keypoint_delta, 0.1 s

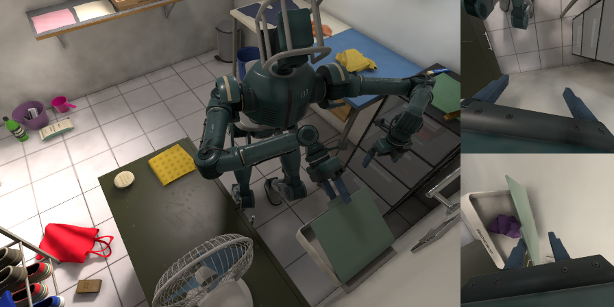R 317 713 372, 46 49 -74, 26 -87 -42, 45. L 558 835 591, 0 100 -1, 98 0 19, 110. Base. Camera 1754, 0 80 60, 100 1 0

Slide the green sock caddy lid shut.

R491539515496506507497518505 L500500500 B500500500
